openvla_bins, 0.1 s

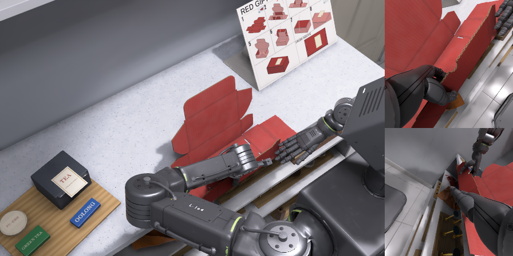R 347 92 1412, -6 63 77, -94 22 -25, 25, tips 46 87 62, 23 121 81, 3 129 86, -15 122 82, -33 104 70. L 117 160 1328, 9 78 62, 36 56 -75, 35, tips 17 -32 103, 18 -80 105, 3 -79 105, -11 -81 102, -23 -81 89. Base. Camera 2021, 1 -61 -79

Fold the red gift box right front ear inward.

118 120 134 129 122 119 79 128 128 128 128 128 128 128 128 128 128 128 128 128 127 129 128 128 128 128 128 128 100 128 128 128 128 128 128 128 128 128 128 128 128 128 128 128 128 128 128
